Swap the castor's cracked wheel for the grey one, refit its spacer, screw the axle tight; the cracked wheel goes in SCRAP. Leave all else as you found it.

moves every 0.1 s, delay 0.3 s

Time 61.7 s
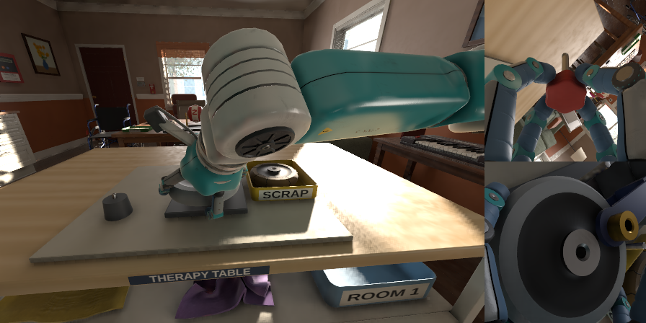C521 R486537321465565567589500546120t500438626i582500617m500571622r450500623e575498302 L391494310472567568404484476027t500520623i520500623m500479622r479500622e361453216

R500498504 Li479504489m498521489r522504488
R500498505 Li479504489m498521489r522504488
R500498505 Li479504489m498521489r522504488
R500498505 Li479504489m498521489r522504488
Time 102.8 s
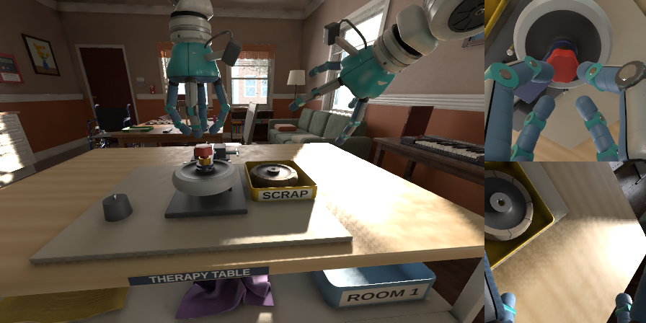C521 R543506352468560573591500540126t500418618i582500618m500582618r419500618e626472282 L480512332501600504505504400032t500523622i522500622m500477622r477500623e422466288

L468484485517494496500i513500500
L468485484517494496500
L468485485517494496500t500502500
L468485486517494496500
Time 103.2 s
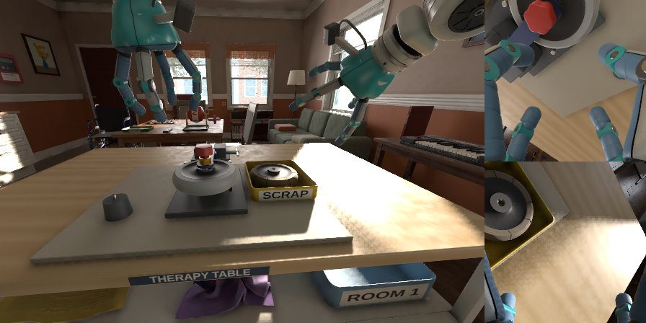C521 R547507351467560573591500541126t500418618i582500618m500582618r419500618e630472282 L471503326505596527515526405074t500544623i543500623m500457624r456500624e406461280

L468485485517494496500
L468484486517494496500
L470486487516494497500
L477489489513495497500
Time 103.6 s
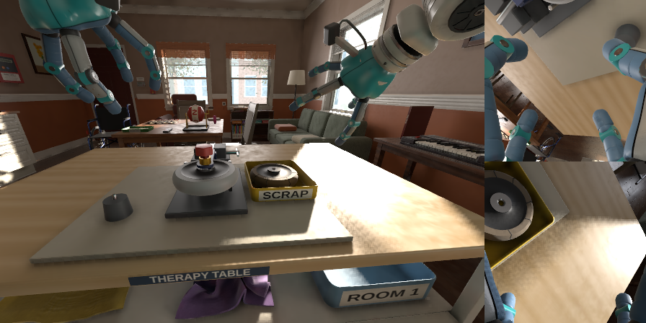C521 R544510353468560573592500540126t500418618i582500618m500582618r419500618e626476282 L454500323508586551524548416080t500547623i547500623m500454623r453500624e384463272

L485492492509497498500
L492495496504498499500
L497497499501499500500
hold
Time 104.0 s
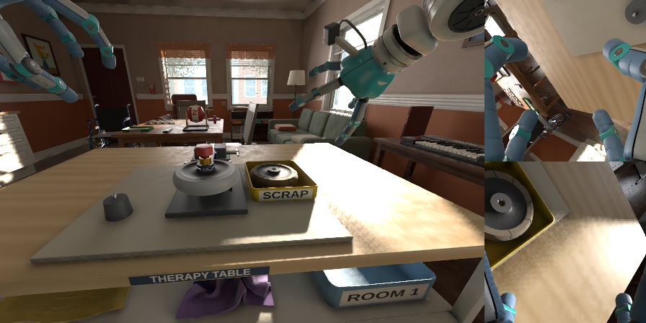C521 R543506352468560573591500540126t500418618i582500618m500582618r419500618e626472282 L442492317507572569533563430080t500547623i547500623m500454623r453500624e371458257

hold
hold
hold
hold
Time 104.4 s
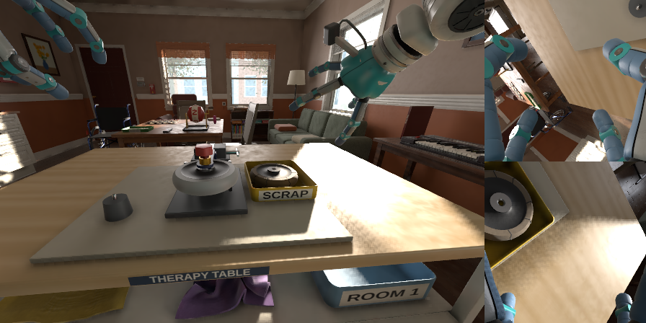C521 R544510353468560573592500540126t500418618i582500618m500582618r419500618e626476282 L441495318507571570534565432080t500547623i547500623m500454623r453500624e369462256

hold
hold
hold
hold
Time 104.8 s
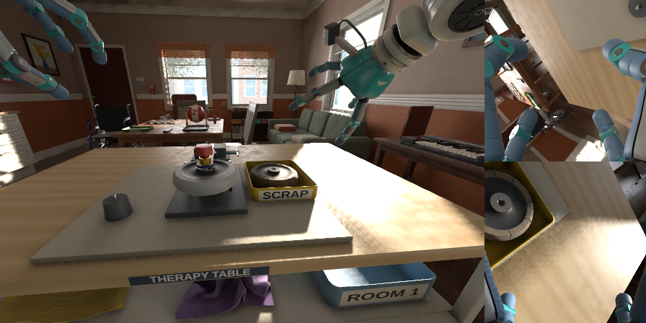C521 R544510353468560573592500540126t500418618i582500618m500582618r419500618e626476282 L441495318507571570534565432080t500547623i547500623m500454623r453500624e369462256

hold
hold
hold
hold
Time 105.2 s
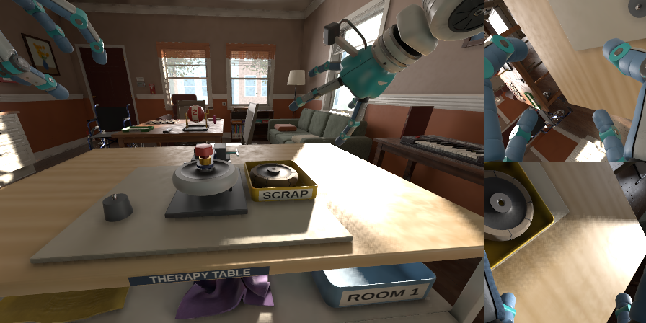C521 R544510353468560573592500540126t500418618i582500618m500582618r419500618e626476282 L441495318507571570534565431080t500547623i547500623m500454623r453500624e369462256

done
